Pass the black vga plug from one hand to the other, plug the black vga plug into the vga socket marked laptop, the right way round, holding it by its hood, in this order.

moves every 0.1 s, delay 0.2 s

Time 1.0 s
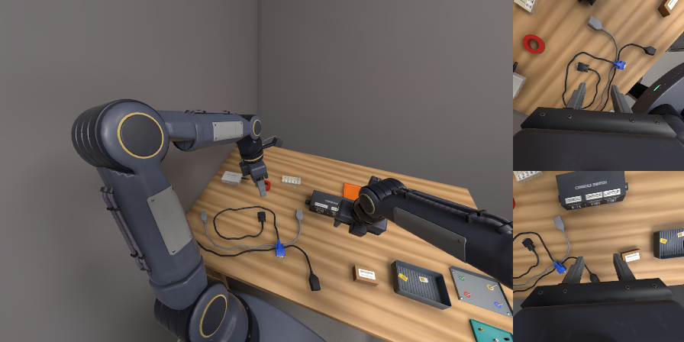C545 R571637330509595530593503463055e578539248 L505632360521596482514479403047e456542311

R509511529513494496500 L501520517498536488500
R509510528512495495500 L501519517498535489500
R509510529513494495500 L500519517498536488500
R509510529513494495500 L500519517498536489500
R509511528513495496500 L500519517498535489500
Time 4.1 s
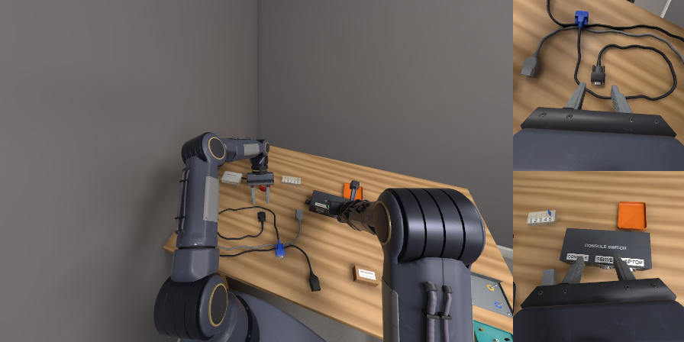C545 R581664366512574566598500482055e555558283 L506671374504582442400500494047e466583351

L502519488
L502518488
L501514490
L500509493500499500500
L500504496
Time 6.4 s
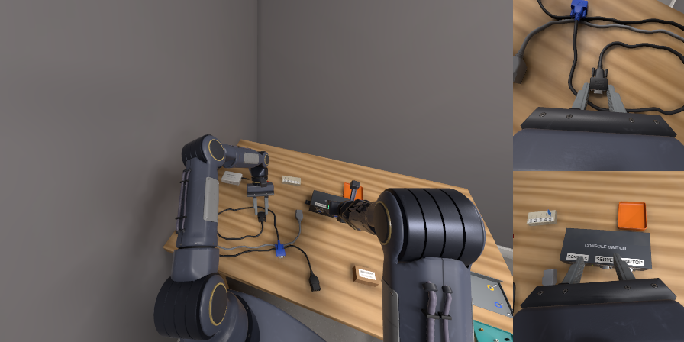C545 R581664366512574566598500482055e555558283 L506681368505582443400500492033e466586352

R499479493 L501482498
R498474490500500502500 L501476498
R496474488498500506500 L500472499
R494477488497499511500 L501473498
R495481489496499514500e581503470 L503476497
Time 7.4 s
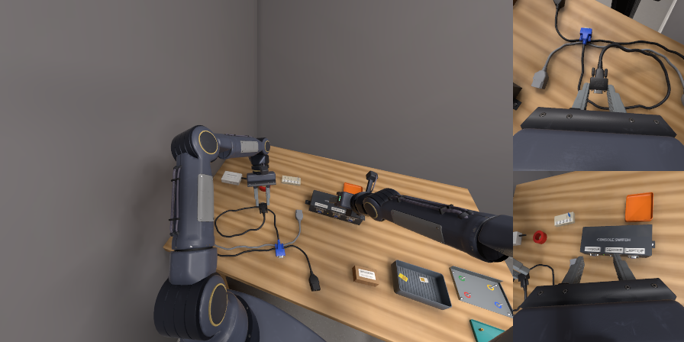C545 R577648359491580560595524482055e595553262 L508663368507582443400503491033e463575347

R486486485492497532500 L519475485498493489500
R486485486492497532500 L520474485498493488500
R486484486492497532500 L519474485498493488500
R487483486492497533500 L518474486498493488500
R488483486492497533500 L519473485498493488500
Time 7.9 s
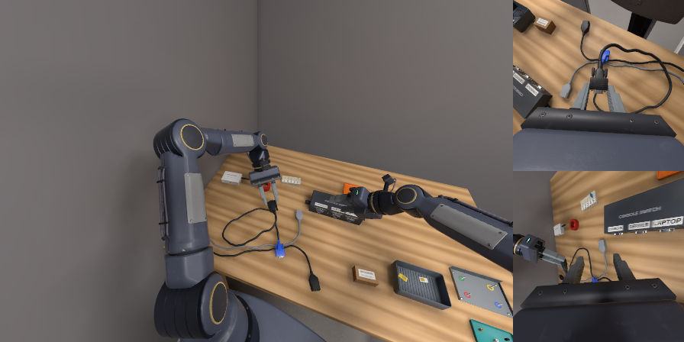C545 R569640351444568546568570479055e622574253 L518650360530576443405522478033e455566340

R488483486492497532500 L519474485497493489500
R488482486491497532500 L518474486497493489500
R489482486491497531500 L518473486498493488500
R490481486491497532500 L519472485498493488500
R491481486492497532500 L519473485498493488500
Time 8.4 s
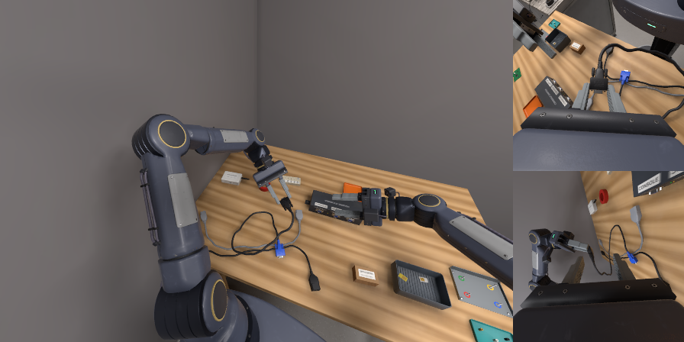C545 R563631344411531534520593469055e632594250 L527636353552565445415539465033e448561333

R492481487492497532500 L518473486498493488500
R492481487492497532500 L518472486498493488500
R493481486492496532500 L518472486498493488500
R494482488492497529500 L517473486498493488500e496491487
R493484490493497526500 L516474487498493489500e496492488
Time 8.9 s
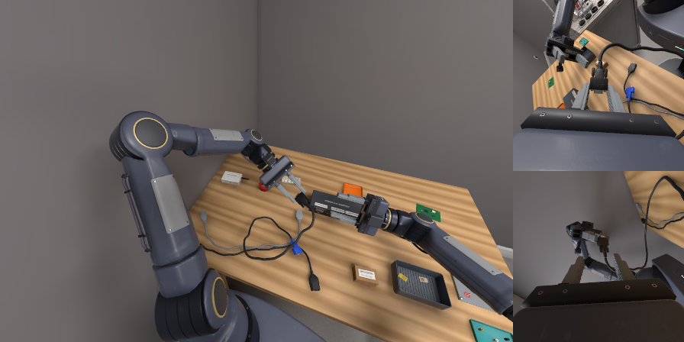C545 R559621338406482528470584454055e636616247 L538622346571550452430555454033e444556327

R492488494495498519500 L514478489498494491500e496495491
R493493497497499511500 L509485493498496494500e497498496
R495497499 L504492496499498496500
R498499499500500501500
L500499498
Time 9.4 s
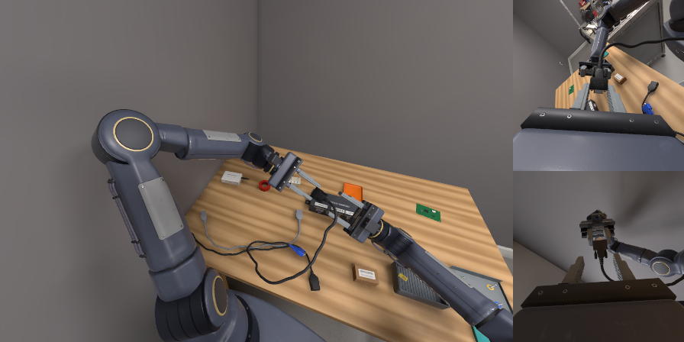C545 R556615335416454528446564446055e636628247 L544612341582538458444563446033e442553322

hold
hold
hold
hold
R499500499
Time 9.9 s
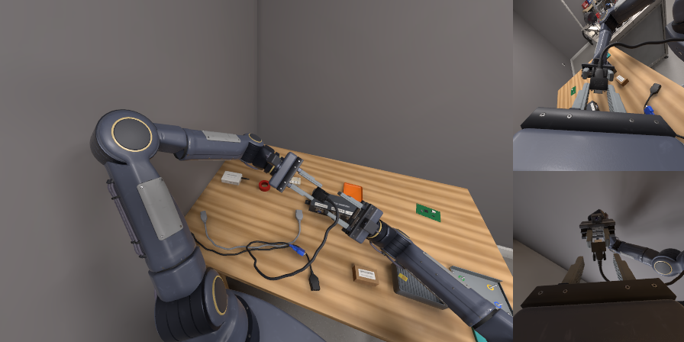C545 R556615334417453528445564446055e636628247 L545611341583536458445563446033e442553322

hold
R499500500
hold
R499499499
hold
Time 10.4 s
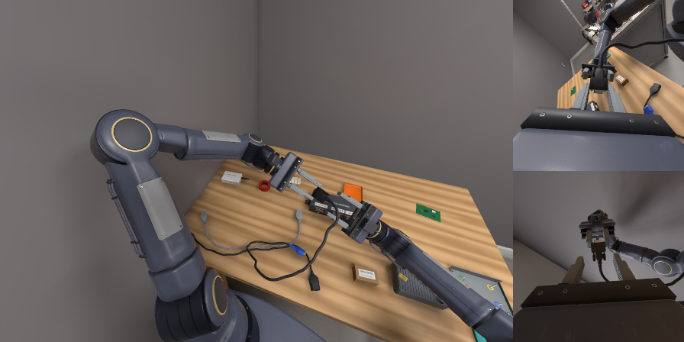C545 R556615335416453528446564446055e635628248 L545611341583536458445563446033e442553322

hold
hold
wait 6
R496498500
R491495501e498505504
R485491503500500501500e497505507
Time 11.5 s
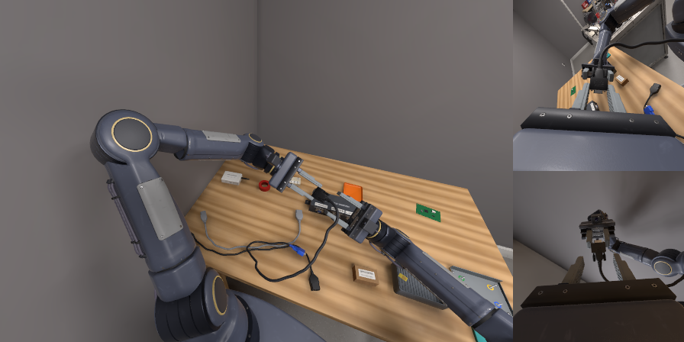C545 R555615335416453528446564446055e635628248 L545611341583536458445563446033e442553322

R482489504
R482489504
R486491503
R490495502500501500500
R494497501
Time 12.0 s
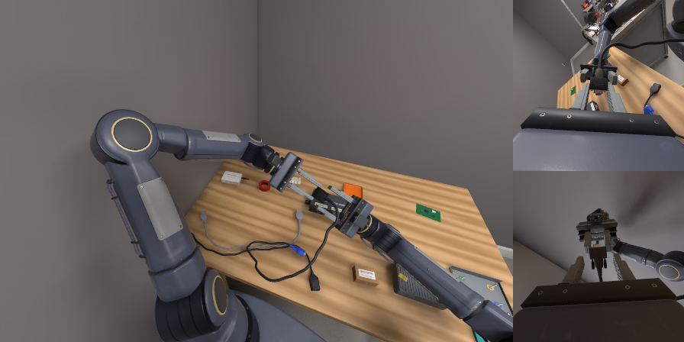C545 R547610337417452528445563445055e634629252 L545611341583536458445563446033e442553322

hold
hold
R500499498500500500466
hold
R500499499
hold
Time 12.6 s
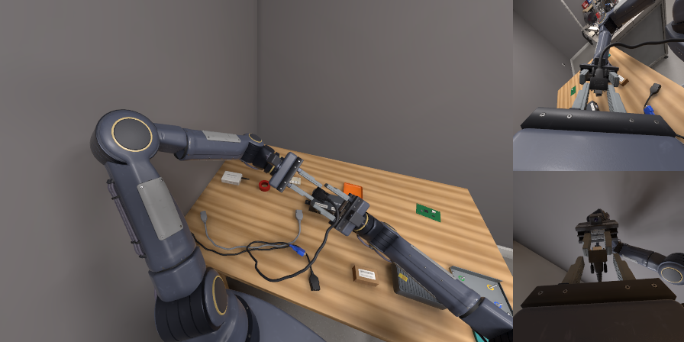C545 R546609337417452529445563446052e633629253 L545611341583536458445563446033e442553322

hold
hold
hold
hold
L500499499500500500522
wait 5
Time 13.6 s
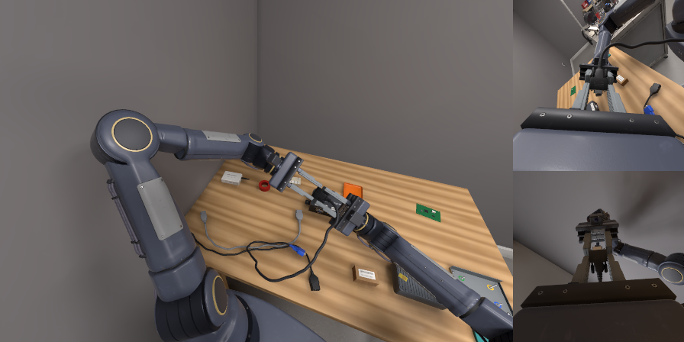C545 R546609338417452529444563446033e633629253 L545611341583536458445563446033e442553322

hold
hold
L495498501
L488495504
R500500499500500498500 L478490509
R502501499500500496500 L467484515
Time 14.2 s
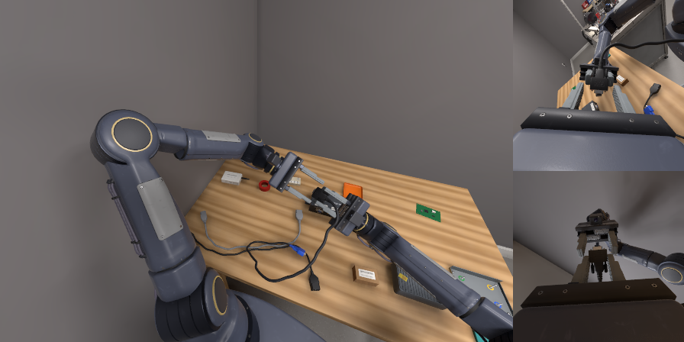C545 R546609338417452529445563446033e633629253 L544611341583536458445563446055e441552321

R505505499501500489500 L462480518
R509511499503499481500 L464479517
R513515500504499474500 L471481513
R516517500504499469500 L480486509
R518519500504500466500 L489492504
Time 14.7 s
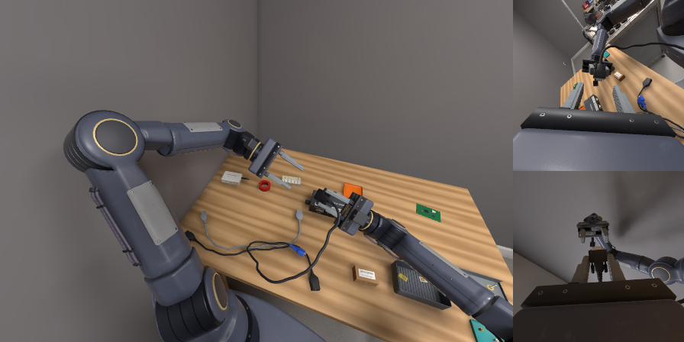C545 R549613338409469528459574448033e635615251 L527602350583536458445564446055e438549314

R519519500504500466500 L495496501
R520519500504500466500
R521519501504499466500
R522519501504499467500 L500500499
R524519501504500466500
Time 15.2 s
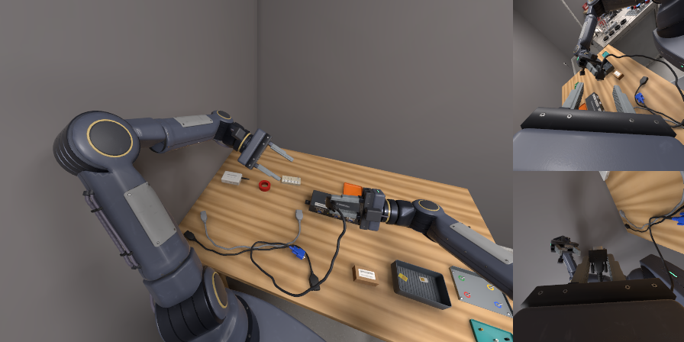C545 R559623338407524527509588454033e630586249 L523599352583536458445563446055e437549313

R524521501504500467500
R524524500504499466500e479468501
R524528501504500466500
R525531501504500466500
R525533501504500467500
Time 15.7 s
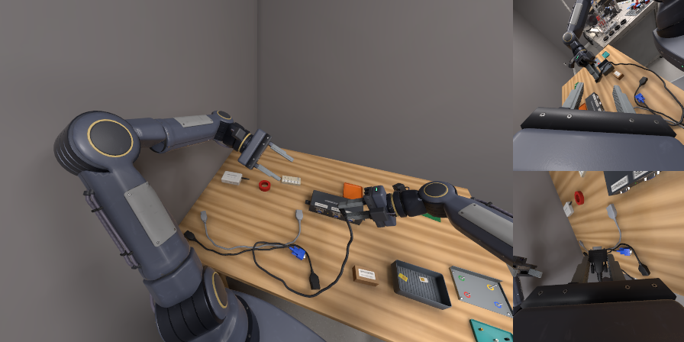C545 R571635339437572530560569460033e619567249 L523599352583536458445563446055e437549313

R525534501504500467500
R526534501505499466500
R525533501504499466500
R522535501504500471500
R517540502503500477500
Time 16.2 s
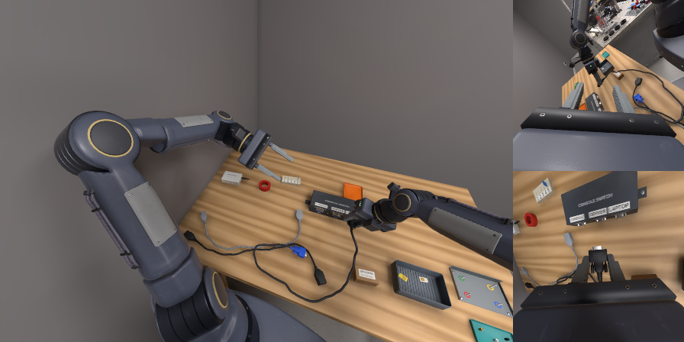C545 R585653341487592536590526465033e603555257 L523599352583536458445563446055e437549313

R512544503502500485500e465507541
R507543505501500493500e475515538
R505533506e487517529
R504521507e496514519
R503509507e501510510
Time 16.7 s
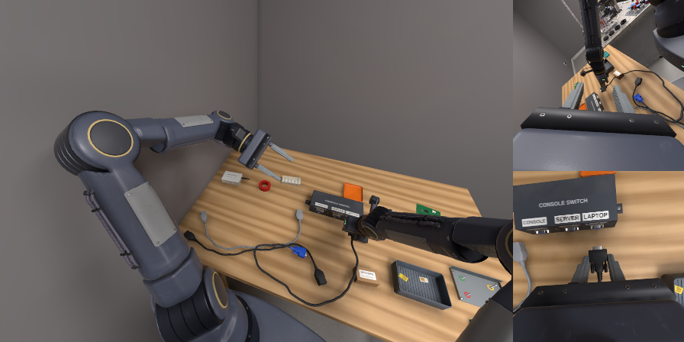C545 R592674343514591539594500466033e588558275 L523599352583536458445563446055e438549313

R503503506e502506505
R502501503e502504502
Re502502501
hold
hold
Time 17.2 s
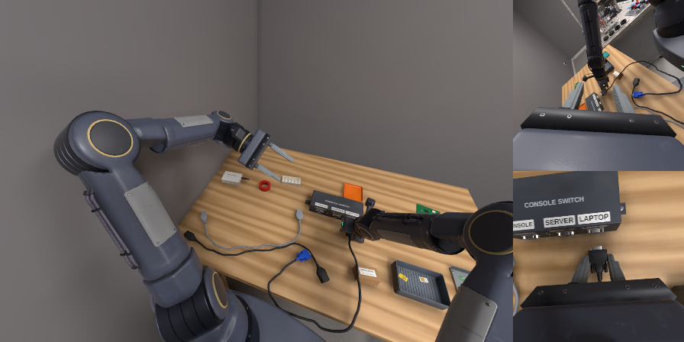C545 R593678346514591539594500465033e589561277 L523599352583536458445563446055e438549313

hold
hold
hold
hold
R501498503
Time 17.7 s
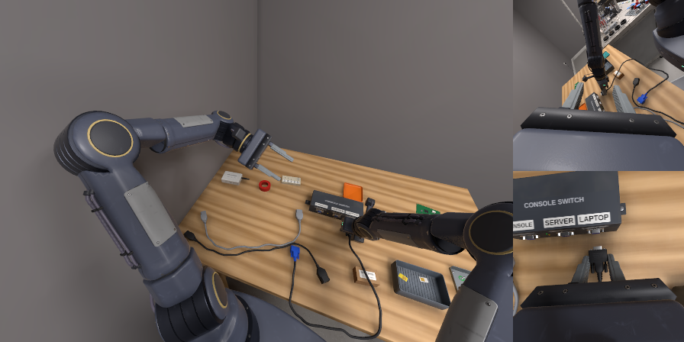C545 R593678346514591539594500465033e589561277 L523599352583536458445563446055e437549313

R502497506
R503497509501500499500
R504497510
R503498508
R503500506
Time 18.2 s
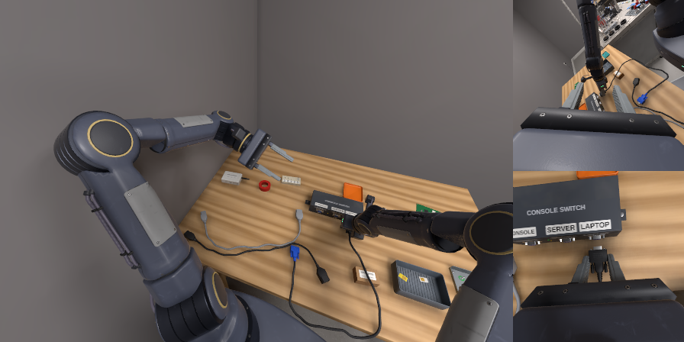C545 R594677350515591540594500465033e590563278 L523599352583536458445563446055e438549313

R503500506
R503499506
R503499507
R503499509
R504499510
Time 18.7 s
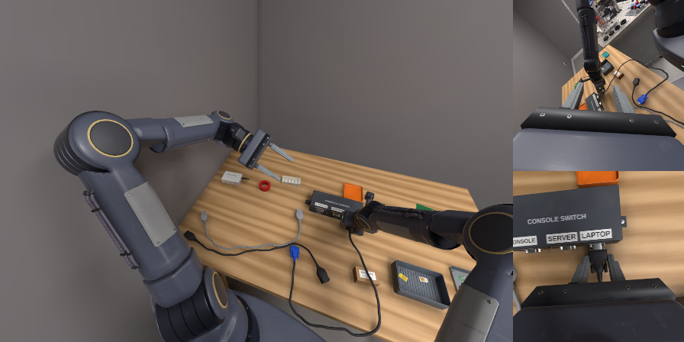C545 R595678353515591539594500465033e592565279 L523599352583536458445563446055e438549314

R504499510
hold
hold
R503499508
R504499509
R504499510
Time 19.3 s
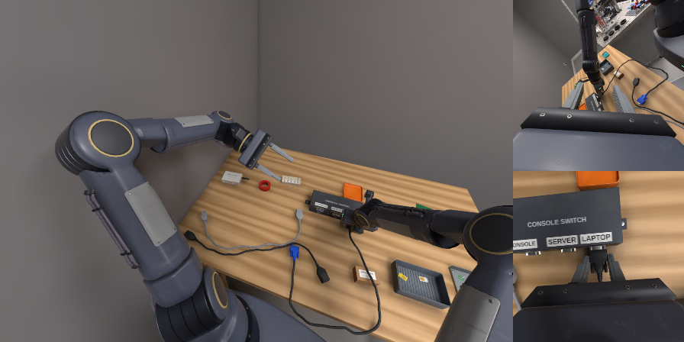C545 R596678354514591538594500465033e593566280 L523599352583536458445563446055e438549314

hold
hold
R503499506
R501499503
R500499500
R499499497
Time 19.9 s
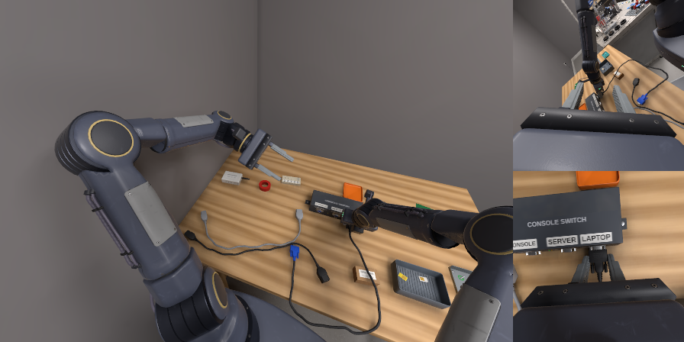C545 R596678354514591538594500465033e593566280 L523599352583536458445563446055e438549314

R499499497
hold
R499499497
hold
R500499499
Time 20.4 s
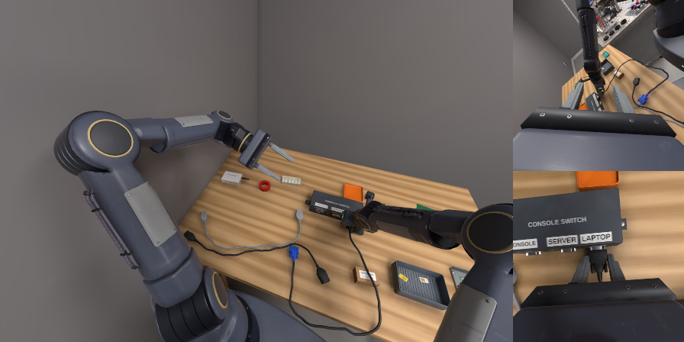C545 R595678353515590540594500465033e591565279 L523599352583536458445563446055e437549313

hold
R500499498
hold
R500499498500500500518
hold
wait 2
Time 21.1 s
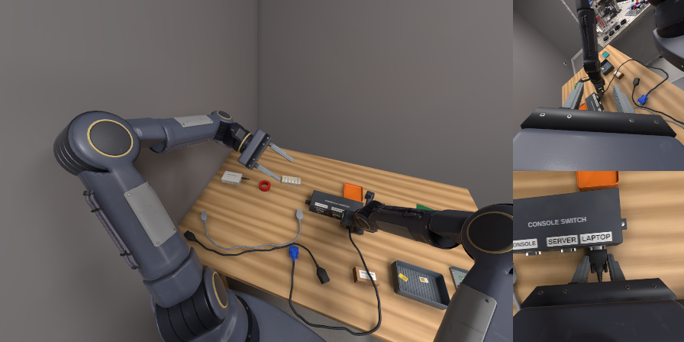C545 R595678353515591540594500465033e591565279 L523599352583536458445563446055e437549313

hold
hold
R500499499
R499495496
R497488493
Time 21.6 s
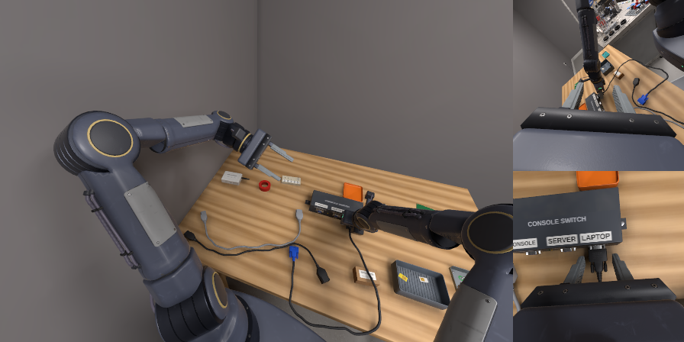C545 R595677353515591540594500465051e591565279 L523599352583536458445563446055e437549313

R496476489
R495465485
R494454483
R493448481
R493446481500500500500
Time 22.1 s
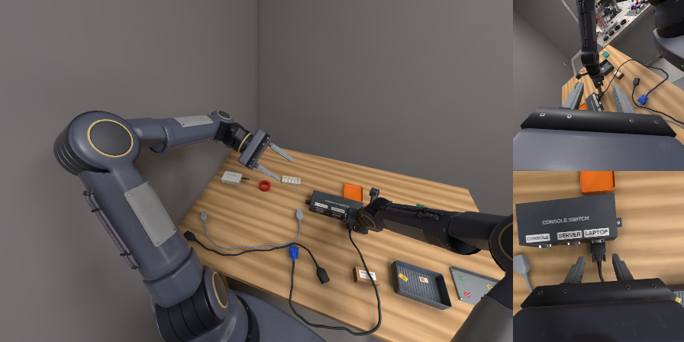C545 R593663347515590540594500465051e591555268 L523599352583536458445563446055e437549313

R494447482
R495458485
R497471489
R498485494
hold
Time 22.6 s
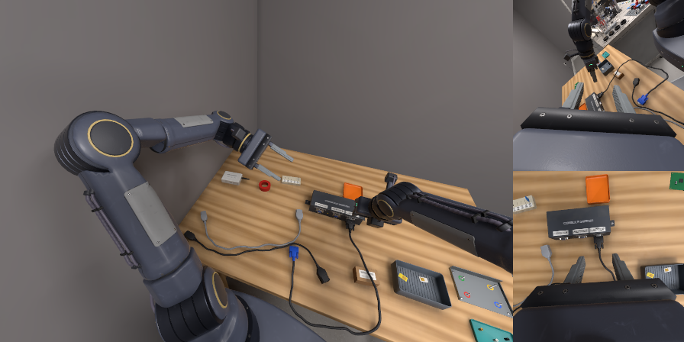C545 R590640340515590540594500465051e591545251 L523599352583536458445563446055e438549313

hold
hold
hold
hold
hold
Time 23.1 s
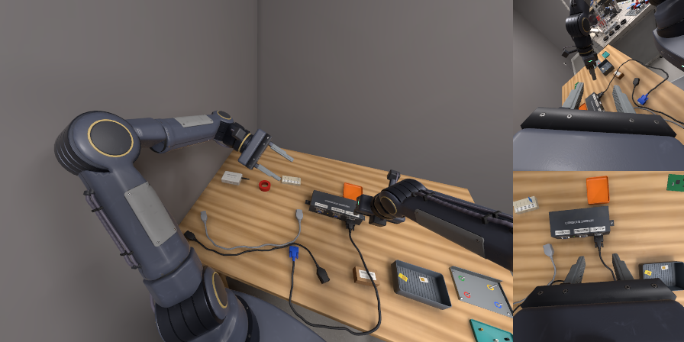C545 R590638339515590540594500465051e591544250 L523599352583536458445563446055e438549313

hold
hold
hold
hold
hold
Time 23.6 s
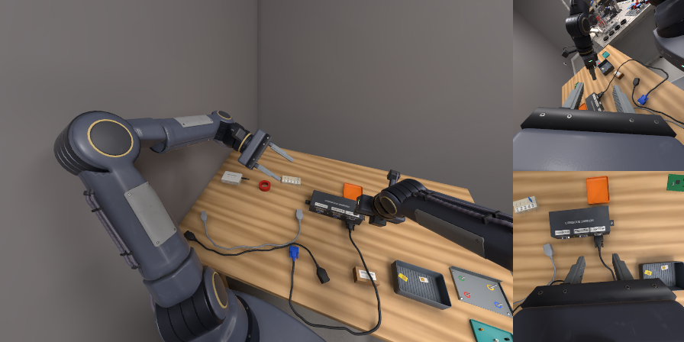C545 R590638339515590540594500465051e591544250 L523599352583536458445563446055e437549313

done
